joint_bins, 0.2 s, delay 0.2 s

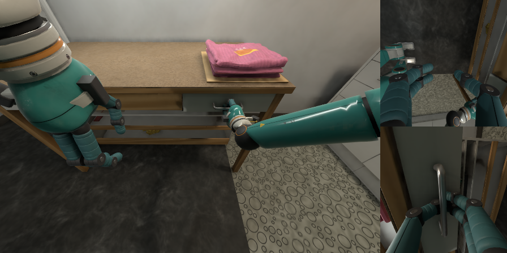R joints 59 24 -102 54 -31 -54 -43, 639 -162 708, 96 0 -27, -27 -1 -96, 0, tips 0 2 141, 12 2 143, -12 -1 143. L joints 95 56 -105 131 -114 63 101, 335 142 854, 15 0 -99, 99 0 15, 40, tips 0 29 145, 12 -28 146, -12 -28 146. Torso joints 486. Base. Head 0 46. Camera 188 0 1044, 70 0 -72, 0 -100 0

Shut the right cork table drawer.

128 127 128 127 128 129 128 0 128 128 128 128 128 128 128 128 128 128 128 128 127 128 128 127 83 128 128 128 128 128 128 128 128 128 128 129 128 128 128 128
